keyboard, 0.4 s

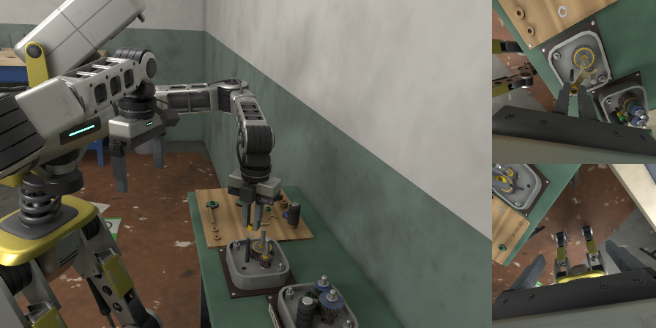R -189 333 689, 0 100 0, -37 0 -93, 110. L 40 489 773, 0 100 0, 90 0 -43, 16. Base. Camera 621, 2 40 92, 100 -5 0

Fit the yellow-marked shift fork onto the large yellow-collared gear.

L> d1 f9 s7 x16
